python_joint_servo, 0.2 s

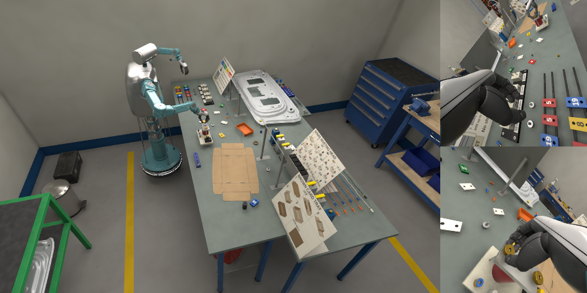R joints 68 82 -79 111 59 -45 38, 461 -407 142, 0 0 -100, 100 5 0, 14, tips 11 32 123, 24 63 125, 5 59 124. L joints 93 86 -88 115 107 -57 -27, 410 335 243, 0 -1 -100, -62 78 -1, 28, tips 15 -25 125, 24 -68 126, 6 -68 125. Torso joints 381. Base. Camera 167 -2107 1466, 18 70 -69, 97 -25 0
right.servo_j([1.185, 1.439, -1.383, 1.941, 1.033, -0.790, 0.655])
right.gripper.move(0.014)
right.move_thumb(0.011, 0.032, 0.123)
right.move_index(0.024, 0.063, 0.125)
right.move_middle(0.005, 0.059, 0.124)
left.servo_j([1.629, 1.495, -1.534, 2.002, 1.867, -0.990, -0.473])
left.gripper.move(0.028)
left.move_thumb(0.015, -0.025, 0.125)
left.move_index(0.024, -0.068, 0.126)
left.move_middle(0.006, -0.068, 0.125)
torso.move(0.381)
base.move(0.000, 0.000, 0.000)

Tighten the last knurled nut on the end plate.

right.servo_j([1.180, 1.429, -1.375, 1.967, 0.957, -0.844, 0.790])
right.gripper.move(0.000)
right.move_thumb(0.022, 0.058, 0.113)
right.move_index(0.021, 0.049, 0.120)
right.move_middle(0.005, 0.051, 0.120)
left.servo_j([1.628, 1.495, -1.534, 2.001, 1.868, -0.990, -0.475])
left.gripper.move(0.027)
